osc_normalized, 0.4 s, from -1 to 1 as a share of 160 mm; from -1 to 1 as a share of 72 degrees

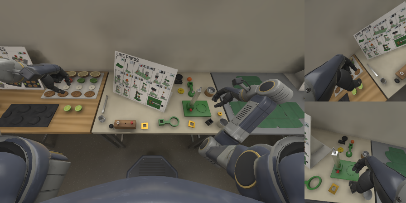R 414 -336 190, -12 39 -91, 95 -24 -22, 32, tips 15 23 124, 23 70 125, 6 71 125, -10 41 65, -21 39 59. L 394 370 337, 1 -1 -100, -98 17 -1, 15, tips 15 -25 124, 15 -68 125, 7 -43 74, -10 -40 66, -21 -39 60. Base. Head 0 58. Camera 94 9 701, 53 0 -85, 0 -100 1

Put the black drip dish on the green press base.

[0.021, -0.018, -0.015, 0.002, 0.001, 0.000, 0.32, 0.000, 0.000, 0.000, 0.000, 0.000, 0.000, 0.000, 0.000, 0.000, 0.000, 0.000, 0.000, 0.000, 0.000, 0.000, 0.024, -0.021, -0.002, 0.002, 0.003, 0.000, 0.69, 0.000, 0.000, 0.000, 0.000, 0.000, 0.000, 0.000, 0.000, 0.000, 0.000, 0.000, 0.000, 0.000, 0.000, 0.000, 0.409, -0.435, 0.000, 0.000, 0.000]
